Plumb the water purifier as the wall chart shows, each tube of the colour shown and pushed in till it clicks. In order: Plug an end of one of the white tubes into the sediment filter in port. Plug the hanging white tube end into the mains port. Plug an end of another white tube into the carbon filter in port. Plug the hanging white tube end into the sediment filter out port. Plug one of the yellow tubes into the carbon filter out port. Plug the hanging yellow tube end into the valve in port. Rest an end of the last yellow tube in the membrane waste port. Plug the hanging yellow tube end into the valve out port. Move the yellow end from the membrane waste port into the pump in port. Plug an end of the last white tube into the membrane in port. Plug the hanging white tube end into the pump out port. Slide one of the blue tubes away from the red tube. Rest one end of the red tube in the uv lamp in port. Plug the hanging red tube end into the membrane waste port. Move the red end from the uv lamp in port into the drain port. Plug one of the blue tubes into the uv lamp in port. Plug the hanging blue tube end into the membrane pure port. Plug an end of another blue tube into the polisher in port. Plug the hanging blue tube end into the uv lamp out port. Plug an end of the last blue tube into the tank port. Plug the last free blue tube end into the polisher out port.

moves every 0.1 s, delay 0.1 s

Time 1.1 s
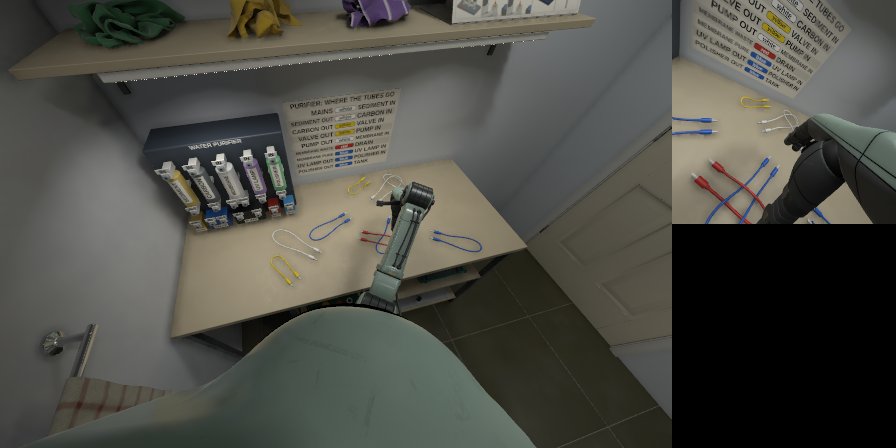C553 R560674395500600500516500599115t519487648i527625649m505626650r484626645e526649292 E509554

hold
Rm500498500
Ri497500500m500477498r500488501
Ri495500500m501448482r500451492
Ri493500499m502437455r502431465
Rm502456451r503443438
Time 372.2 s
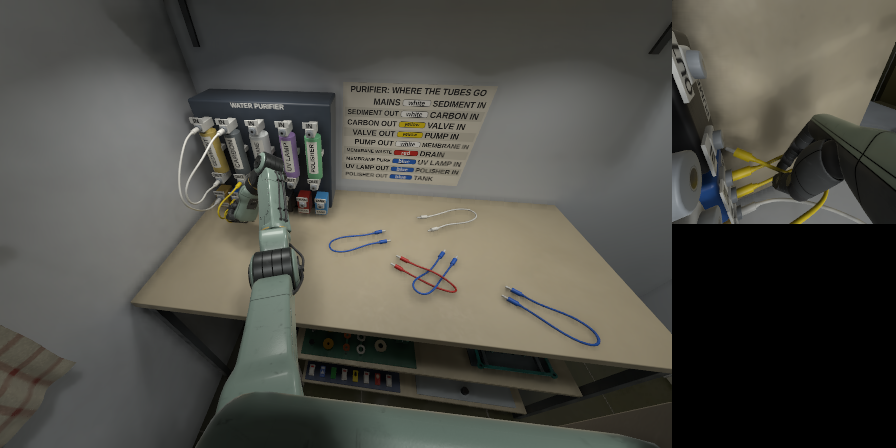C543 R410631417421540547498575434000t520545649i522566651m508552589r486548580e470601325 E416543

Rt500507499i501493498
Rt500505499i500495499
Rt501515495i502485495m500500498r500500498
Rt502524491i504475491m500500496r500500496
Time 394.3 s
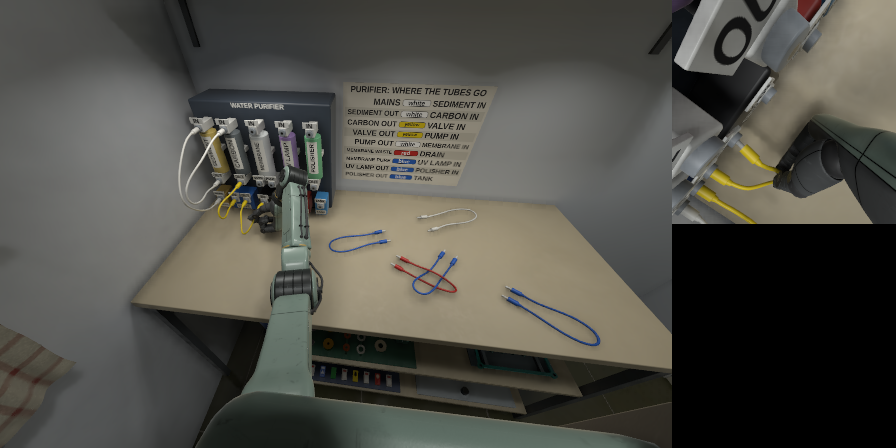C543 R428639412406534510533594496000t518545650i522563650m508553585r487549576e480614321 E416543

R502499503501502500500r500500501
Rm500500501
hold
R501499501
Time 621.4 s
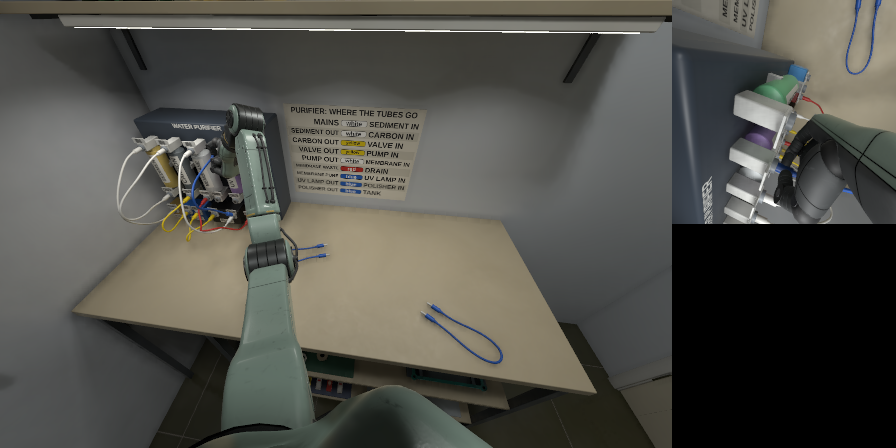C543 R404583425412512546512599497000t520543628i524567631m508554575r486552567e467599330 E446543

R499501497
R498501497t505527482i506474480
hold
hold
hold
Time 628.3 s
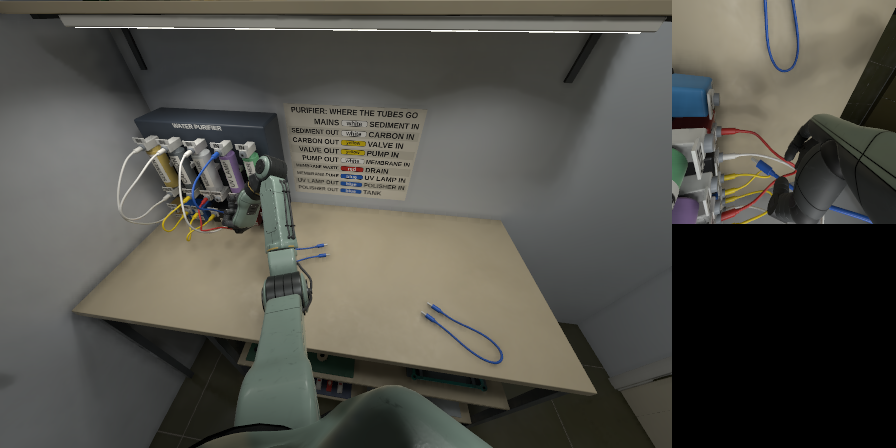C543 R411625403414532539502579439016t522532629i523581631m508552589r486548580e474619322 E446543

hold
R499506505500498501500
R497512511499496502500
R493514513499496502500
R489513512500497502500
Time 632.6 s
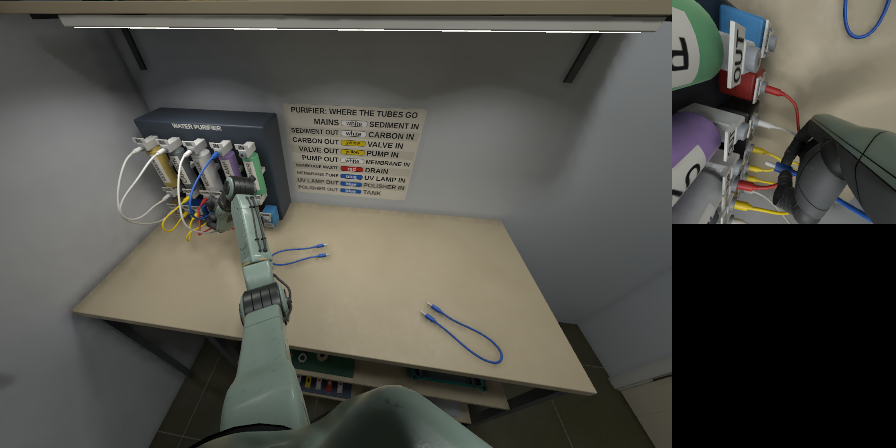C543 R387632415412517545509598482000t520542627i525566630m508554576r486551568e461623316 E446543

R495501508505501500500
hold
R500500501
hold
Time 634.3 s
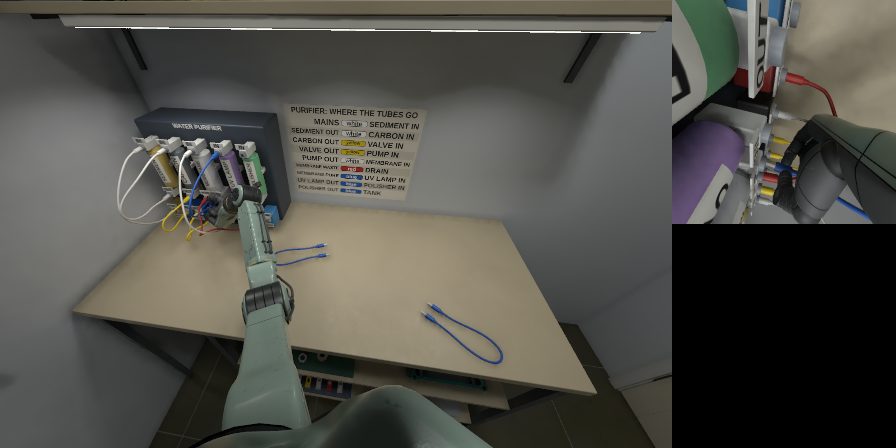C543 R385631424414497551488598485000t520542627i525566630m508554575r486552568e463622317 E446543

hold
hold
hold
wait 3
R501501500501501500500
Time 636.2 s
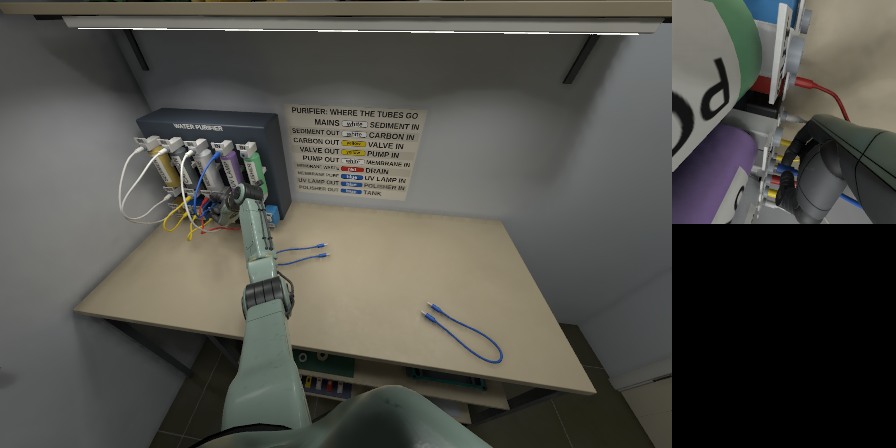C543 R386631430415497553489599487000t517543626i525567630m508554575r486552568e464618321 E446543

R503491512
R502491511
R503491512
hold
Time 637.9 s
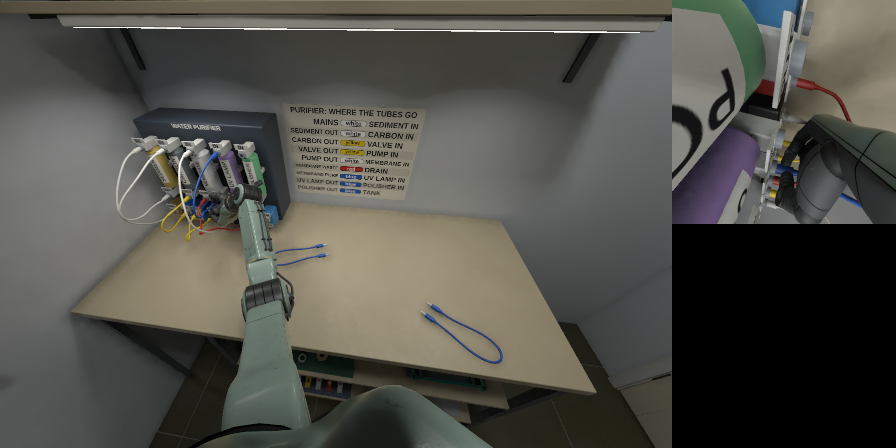C543 R386632428415497553489599488000t518542627i525566631m508554575r486552568e463620318 E446543

hold
Rt507525485i505475482
R499500498t503512494i502488493
R498500497t500499500i500499500
Ri501500500
Ri500501500
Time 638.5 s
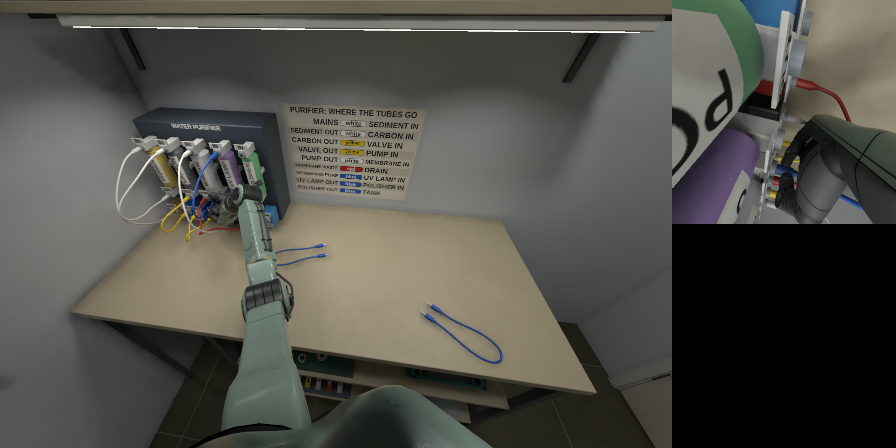C543 R385632427415497553489599488002t517540628i525567631m508554575r486552568e463621318 E446543

R498500498t500501499
Rt500499499i500501499
Rt500495500i499506499m500499502r500499502
Rt503491502i499512499m500499507r500498506
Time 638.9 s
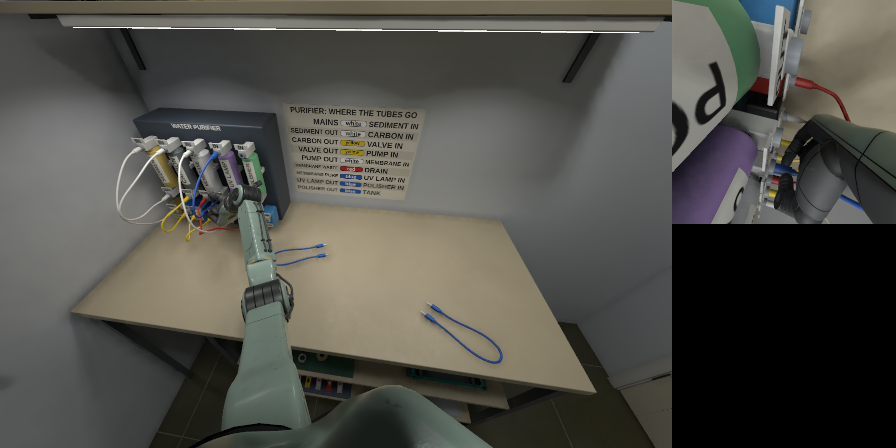C543 R385632427415497553489599488004t518539627i525569631m508554575r486552568e463621318 E446543

Rt504488502i498513499r500497508
Rt503490502i498511500m500500507r500498508
Rt501492501i499509500m500500507
Rt498492506i499509503m500499506r500500503
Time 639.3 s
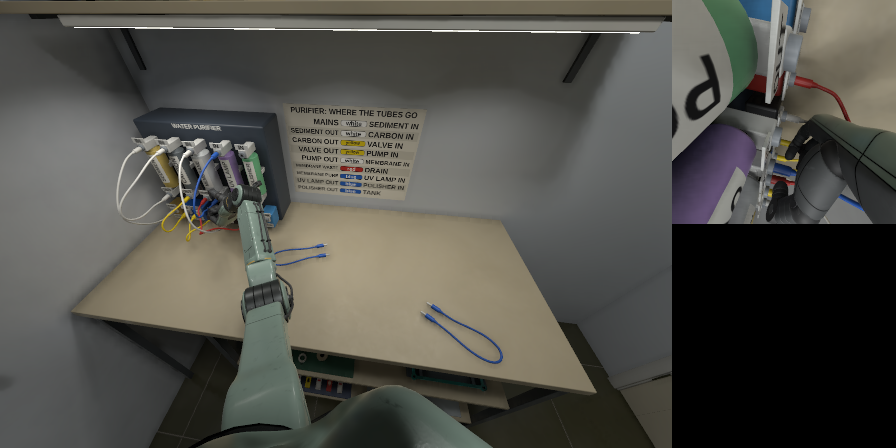C543 R385632427415497553489599488024t521525630i522584630m508553584r486548577e463621318 E446543

Rt497491512i498509509
Rt497491514i497509512m500500502
Rt497496508r500500501
Rt500501500
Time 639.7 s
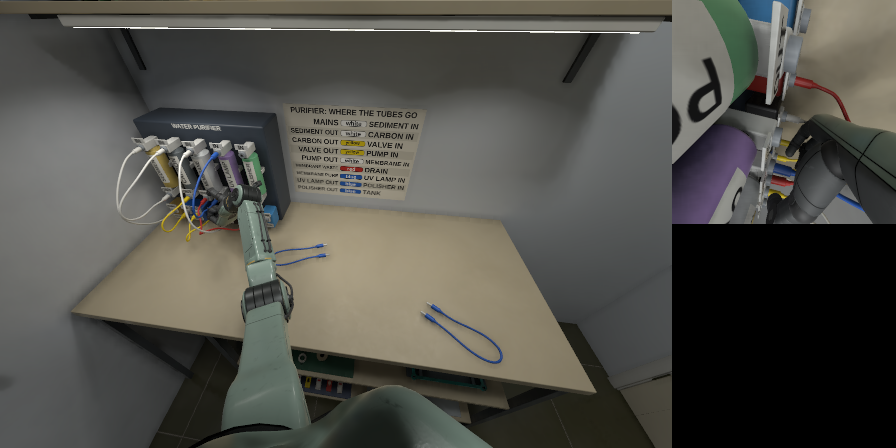C543 R385632427415497553489599488042t518514643i520597642m508552589r486548579e463621318 E446543

Rt501501498
Rt502500498r501500501
hold
hold
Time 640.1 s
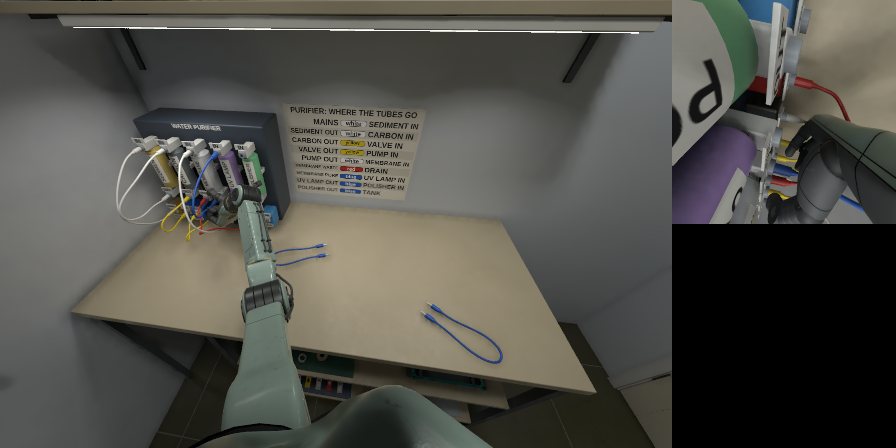C543 R385632427415497553489599488041t519515642i519598643m508553590r487548580e463621318 E446543

R503500499
R507500497
R514500490503498498500r499500500
R521499482506496494500
R527500474510492489500
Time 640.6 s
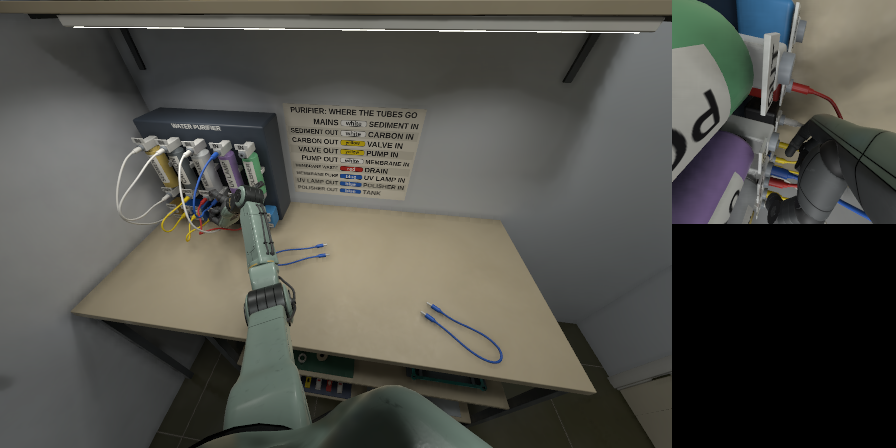C543 R389632425415497552490599490041t520515642i519598643m508553590r487548580e465624316 E446543

R530502467514488485500
R530506468517486483500
R529509473519485481500
R528511478519484481500
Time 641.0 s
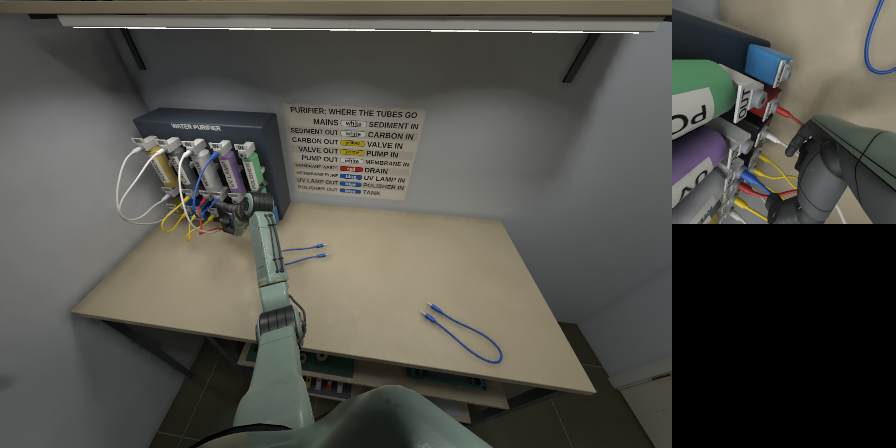C543 R401633411408507539512599510041t519515642i519598643m508553590r486548580e471636308 E446543

R526513482519484481500
R524515485519484481500
R523516487519485482500
R522515488519485482500
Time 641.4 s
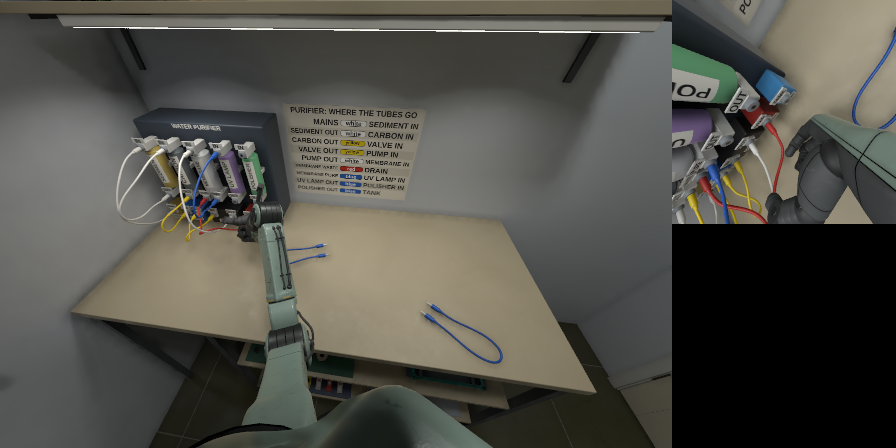C543 R413640402406526521533584542041t519515642i519598643m508553590r486548580e475643301 E446543

R520515488519485481500
R518514488519485482500
R517514488518486483500
R514511490514489486500
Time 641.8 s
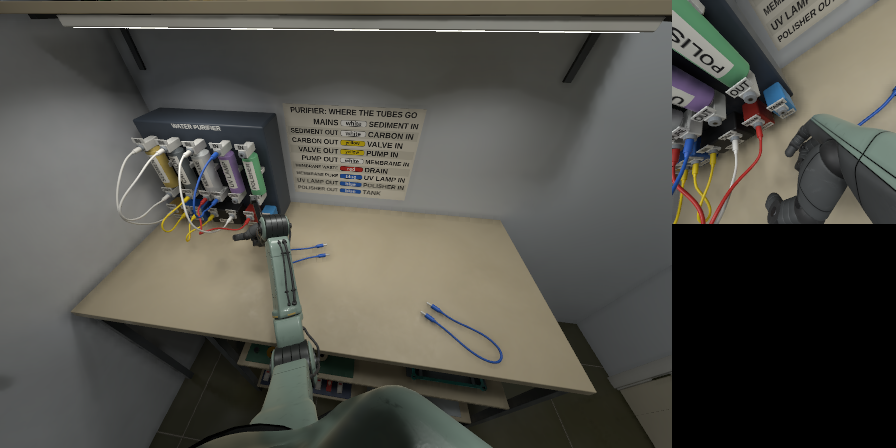C543 R422647396413548511540557572041t519515642i519598643m508553590r486548580e479649293 E446543

R509508493509492491500
R504504497505496495500
hold
hold
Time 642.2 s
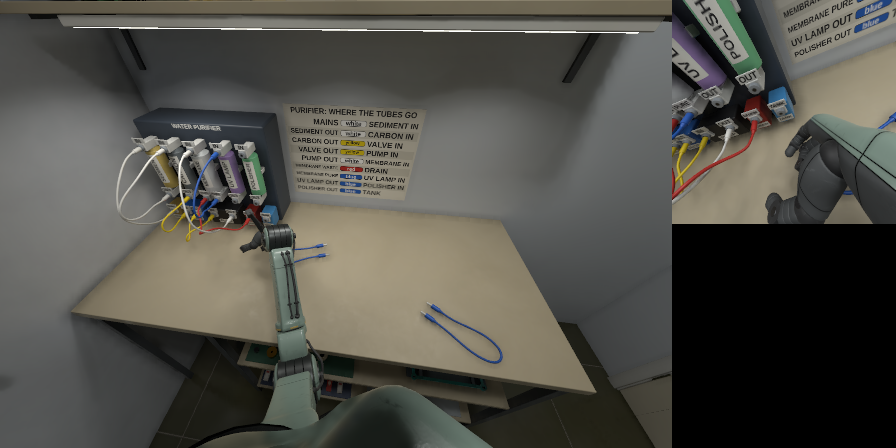C543 R427652393420559509537538585041t519515642i519598643m508553590r486548580e480652288 E446543

R500498500
R500493500e500494500
R500485500e500485500
R500478500e500479501
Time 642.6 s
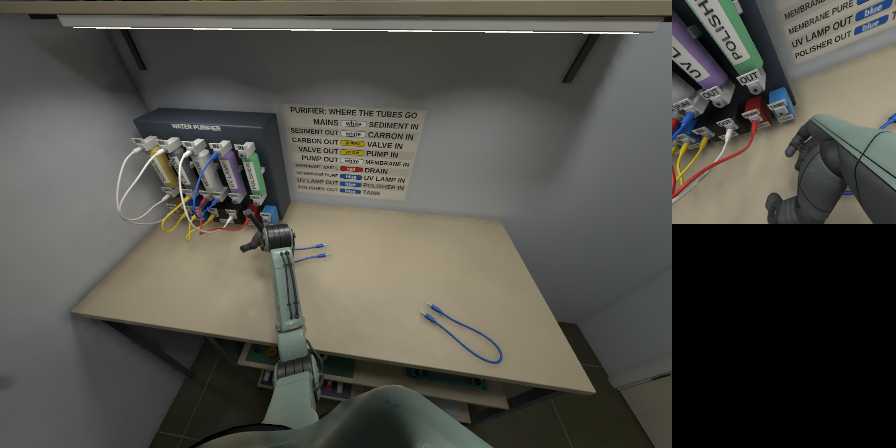C543 R427651393420559509538538584041t519515642i519598643m508553590r486548580e480652288 E446543

R500475499e500478502
R500476499e500479502
R500479500e500480501
R500483500e501481499
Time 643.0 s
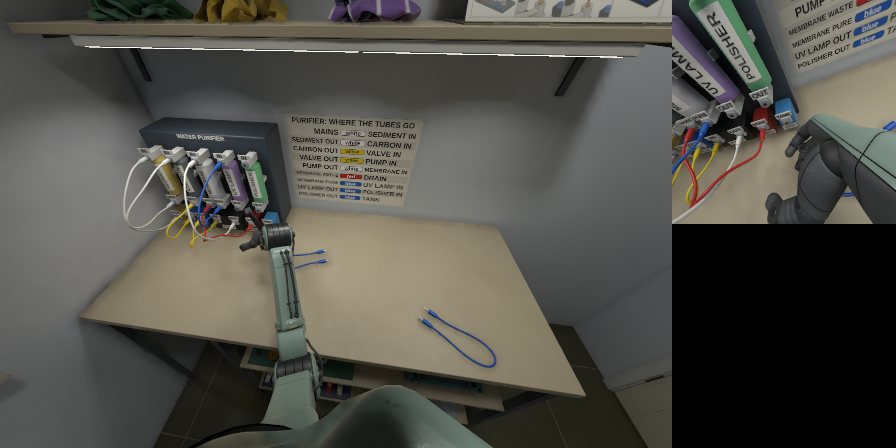C543 R427650393420559509538538584041t519515642i519598643m508553590r486548580e480652288 E446543

R500490500e501484497
hold
hold
hold
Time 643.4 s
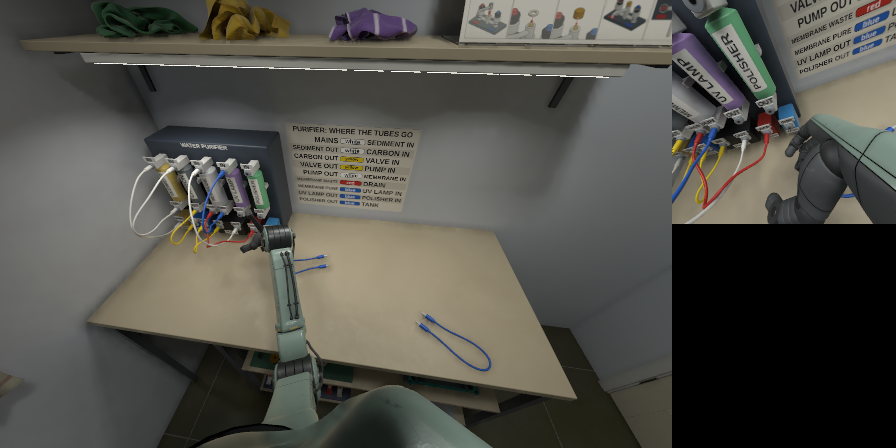C543 R427652393420560509538538584041t519515642i519598643m508553590r486548580e480653287 E446543

hold
hold
R506501502501497497500
R514503505502494492500
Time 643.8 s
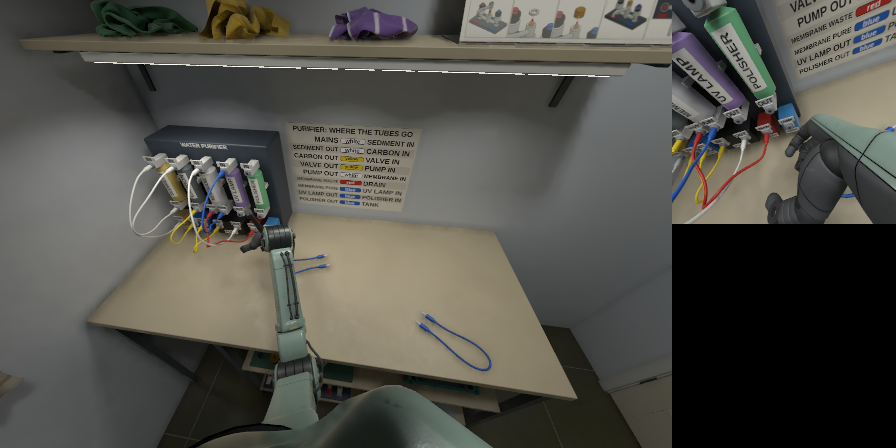C543 R427652393420560508537538585041t519515642i519598643m508553590r486548580e480652287 E446543

R525506508504490486500
R533509510506486481500
R539511512506484478500
R540511513506483477500
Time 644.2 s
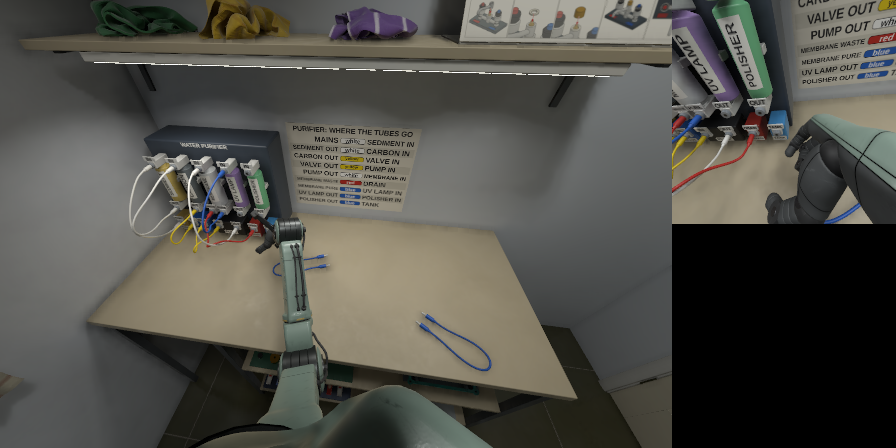C543 R440656396436577500529524593041t519515642i519598643m508553590r486548580e483650292 E446543

R541511513506482477500
R541511512507482476500
R540511512507483476500
R540512512507483477500
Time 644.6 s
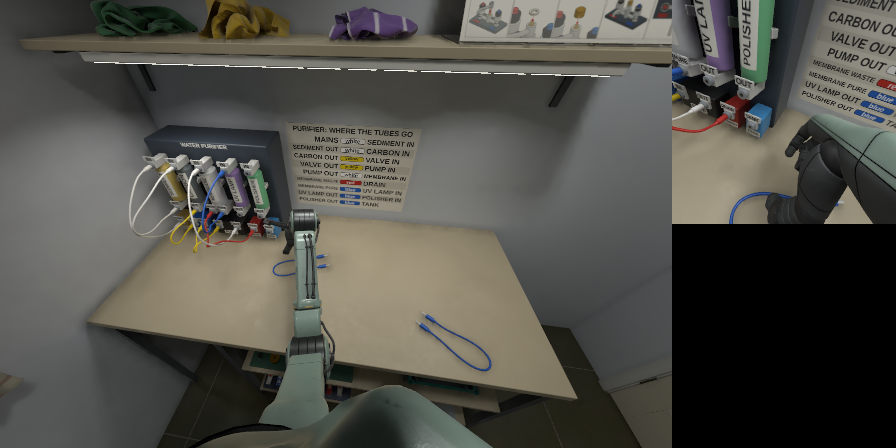C543 R460662402468595495508508599041t519515642i519598643m508553590r486548580e486647297 E446543

R540512511507482476500
R540512511506482476500
R539512511506483477500
R536511510506485479500
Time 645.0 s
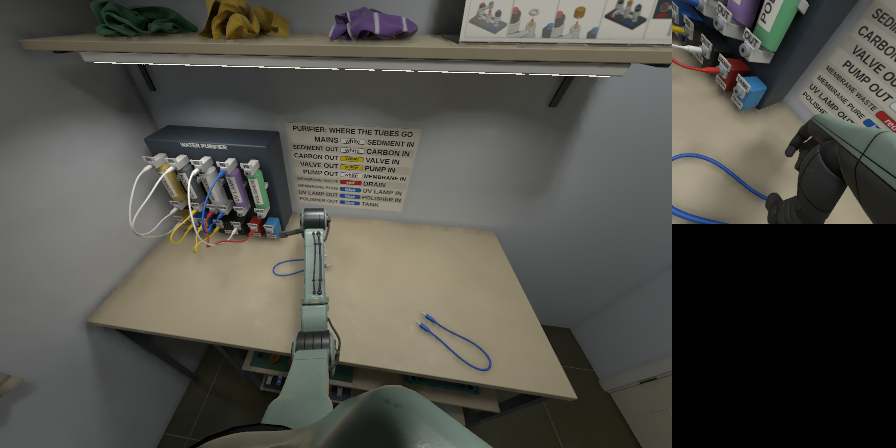C543 R479668407504600500482500598041t519515642i519598643m508553590r486548580e490645300 E446543

R526509507504489484500
R517505504503493490500
R508503502502496495500
hold
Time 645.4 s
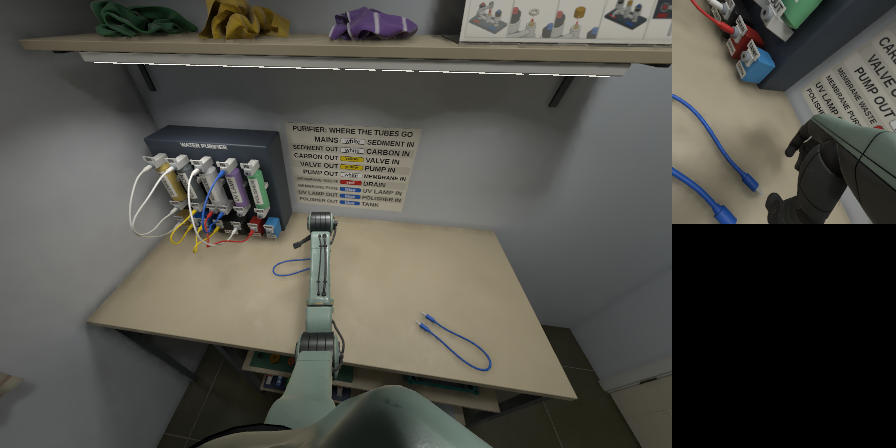C543 R491671410523597508467500594041t519515642i519598643m508553590r486548580e492646299 E446543

hold
hold
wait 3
R497504498500502500500
R493509497500503500500
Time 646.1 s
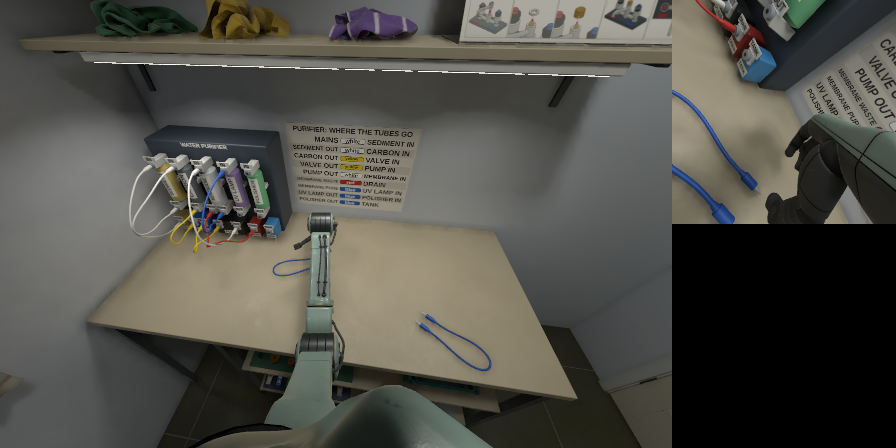C543 R491671411524597509466500594041t519515642i519598643m508553590r486548580e492646299 E446543

R489514496500504500500
R487518496500505500500
R490518497
R495515498500502500500
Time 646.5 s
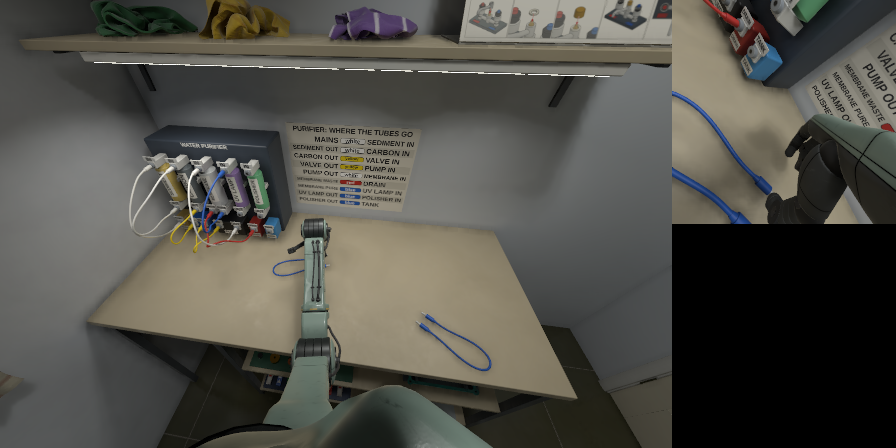C543 R486678409524597507473500596041t519515642i519598643m508553590r486548580e489648295 E446543

R498510499
R500506500
R500502500
hold
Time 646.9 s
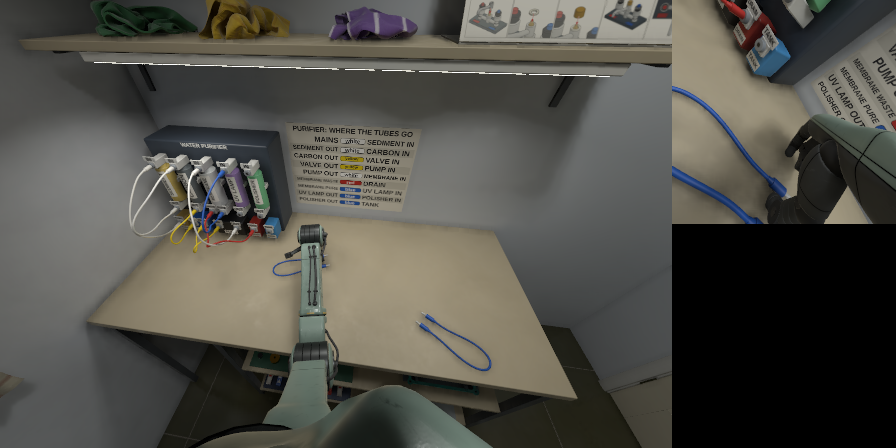C543 R485682409524597506474500597041t519515642i519597643m508553590r486548580e488649294 E446543

hold
R501503501500498500500t500502497i500498497
R502504501500495500500t502505492i502495492
R502505501500495500500t502505492i502495492
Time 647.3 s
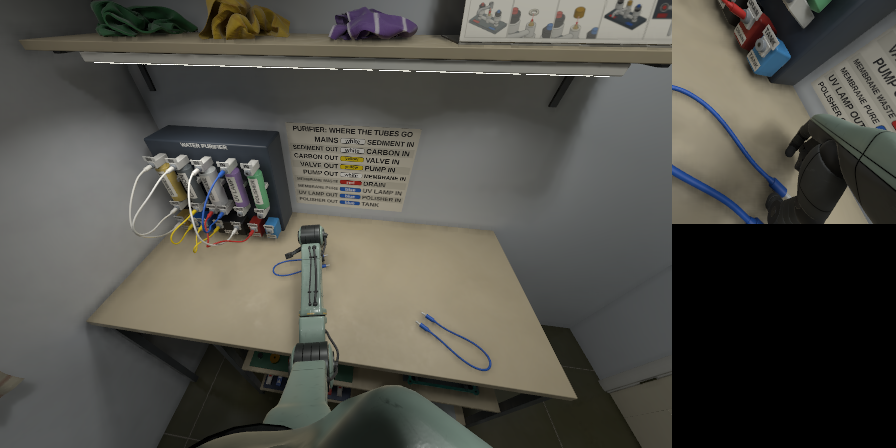C543 R485682409524597507473500596041t519515641i519597642m508553590r486548580e489649294 E446543

R502505501500496500500t502504492i502496492
R502504501500496500500t501504494i501496495
R503503501500495500500t501504496i501496497
R502502500500496500500t500504498i500496499
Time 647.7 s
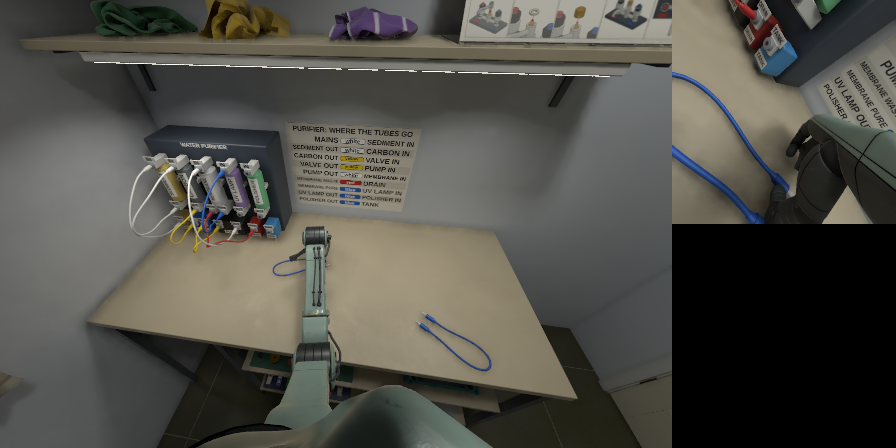C543 R486684409524597508466500594031t522522630i522590632m508553590r486548580e490649294 E446543

R501501500i500496500
Rt500502500i501495500
Rt501502500i501495500
Rt501505500i501495500
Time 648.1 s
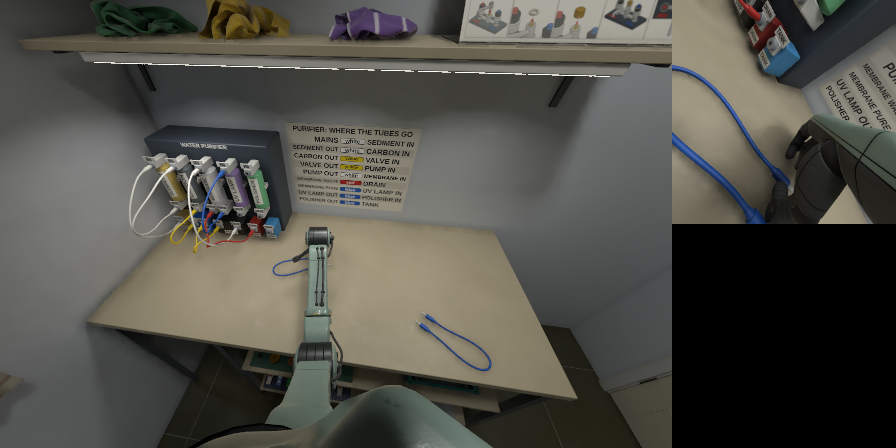C543 R487685409524597509463500593024t522526629i522585631m508553590r486548580e491649294 E446543

Ri500495500
R500501500t500504500i500495500
R500502500t500503500i501495500
R500503500t500503500i501495500
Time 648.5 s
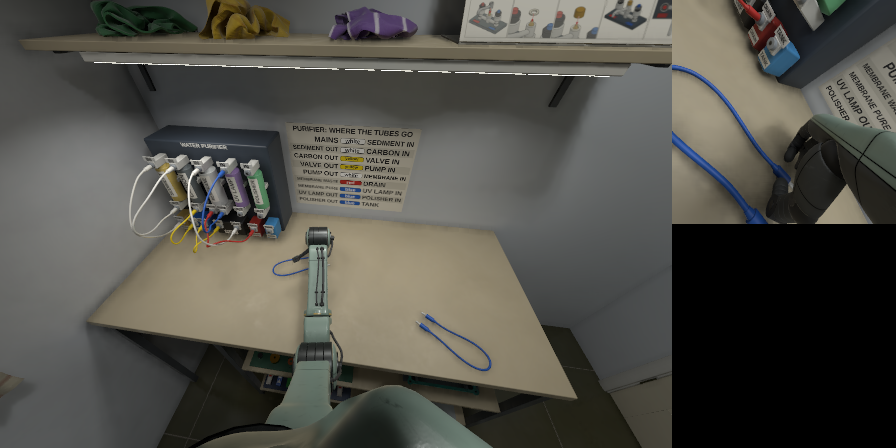C543 R487685409524597509463500593016t523530629i523578630m508553590r486548580e491649294 E446543

Rt500503500i501495500
R500503499t499504500i500496501
Rt499504500i500496501
Rt500504500i500496501
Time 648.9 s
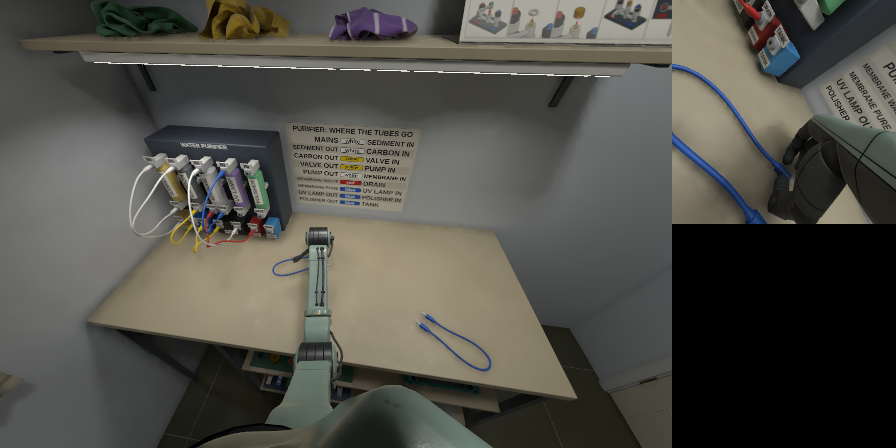C543 R487685410524597510463500593009t522535629i524572630m508553590r486548580e491649294 E446543

R500503499t500504500i500496501
Rt500504500i500496501
Rt500499500i500498501
Rt501504498i501496498m500500499r500500498
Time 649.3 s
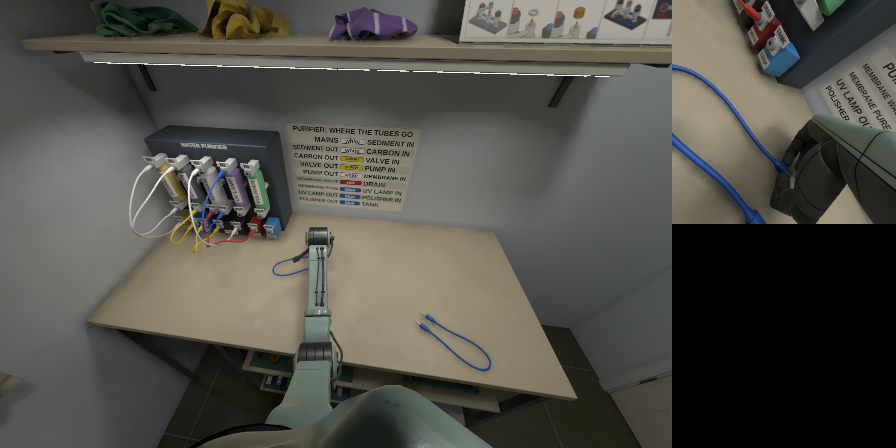C543 R487685410523597510463500593003t522539629i524568631m508553590r486548580e491649294 E446543

Rt501509495i501492495m500499496r500500496
Rt501513493i502489493
Ri502490495m500500496r500500496
Rt501512495i502488494m500500496r500500497
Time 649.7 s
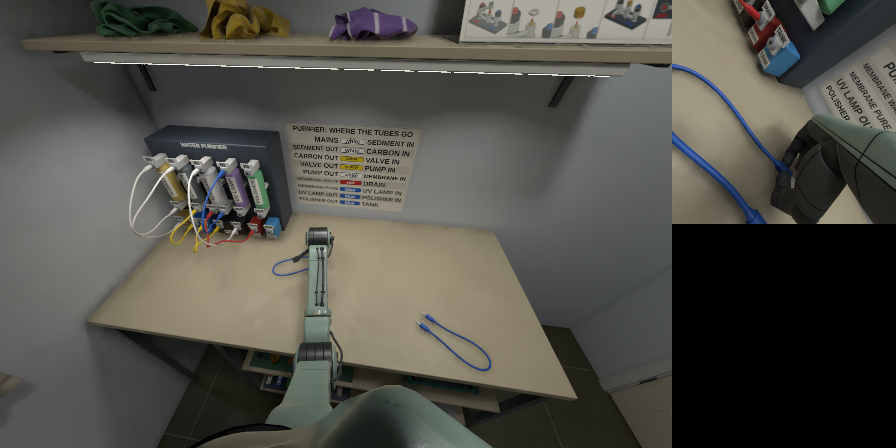C543 R487685410523597510463500593000t522540628i525567629m508552586r486548577e491649294 E446543

R500502499m500500496r500500497
R500497499m500500496r500501497
R500490499500499500500t502512495m500500496r500501497
R500475500501498500500t502510496i502490495m500500496r500501497
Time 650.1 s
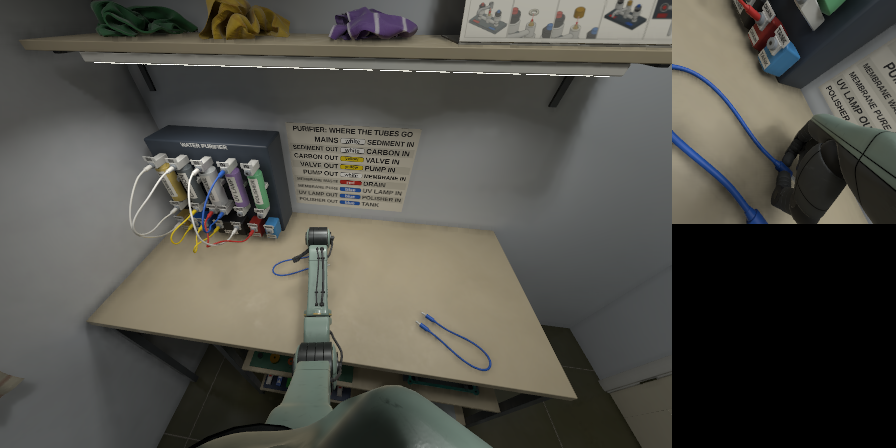C543 R487685409524597509463500593000t522540628i525567630m508552581r486549573e491649294 E446543

R500462501501497500500t501506498i501493497m500500496r500501497
R500450500500495500500t501505498i501494497m500501497r500501497
R501443500500494501500t501507497i501493496r500501498
R501438501501493501500t501508496i502492495m500502499r500502499
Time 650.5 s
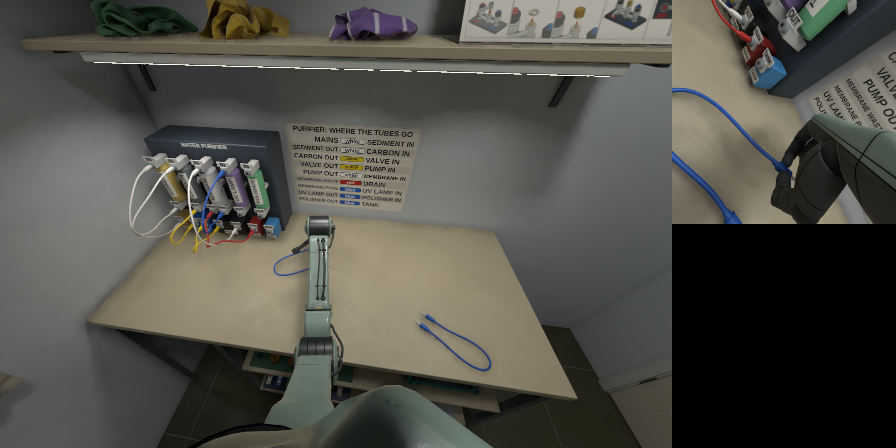C543 R486666409523597512457499590001t522540628i525567631m508553576r486550568e492645300 E446543

R501437500501492501500t501510496i502490494
R500437500500492501500t501511496i502489494
R501437500500492501500t502512495i502488493
R504440496501492501500
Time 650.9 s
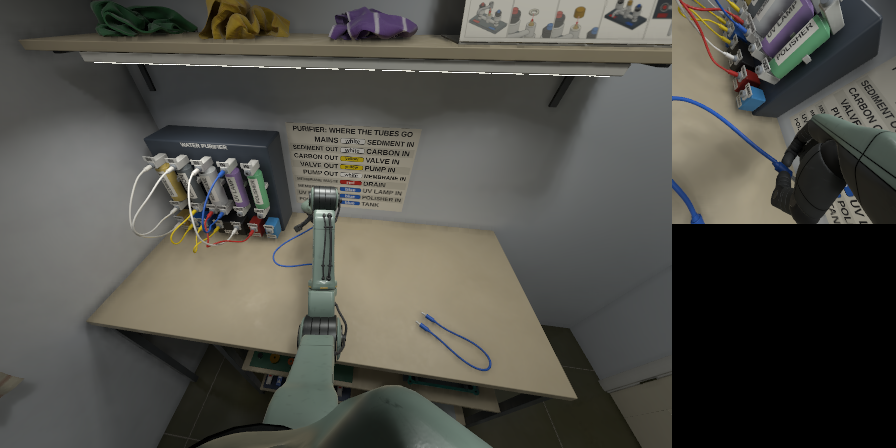C543 R486639410520597517447496584001t522541628i525567631m508554575r486552568e494635311 E446543

R508447489501491500500t502513494i503486492
R515467477500490500500
R523489466499490501500
R529512460498490501500
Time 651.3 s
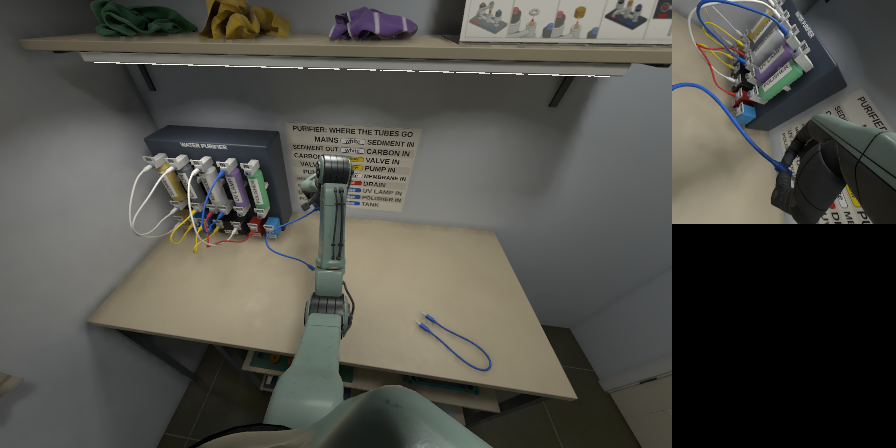C543 R490620404518596521437495577001t522540628i525566631m508554575r486552568e499630316 E446543

R531528458498491500500
R530538459498492500500
R528542463497493500500
R524548473497492499500
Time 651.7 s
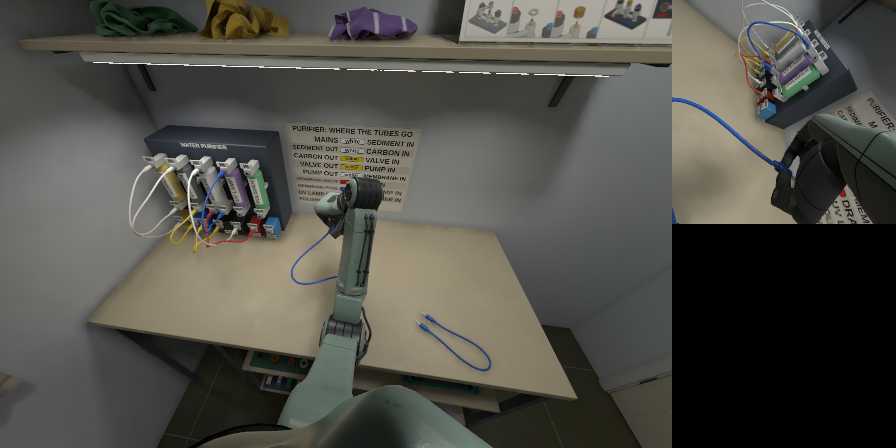C543 R503630387514596522427495568001t522540628i525566631m508554575r486552568e507641303 E446543

R519553486498491499500
R512555504498492499500t502511496i503488493
R506556519498492499500t502512495i503487492
R501555529500493499500t502511496i501488493
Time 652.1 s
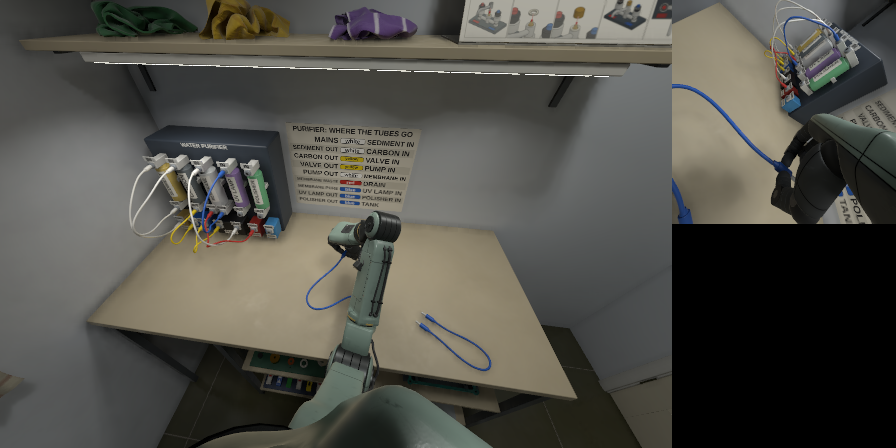C543 R511652381513597521419498558001t522541628i527566631m508554575r486552568e510649291 E446543

R499552532501493499500t503512495i497488492
R498546532501494499500t504513495i495488492
R497539531501495499500
R497528526501497499500
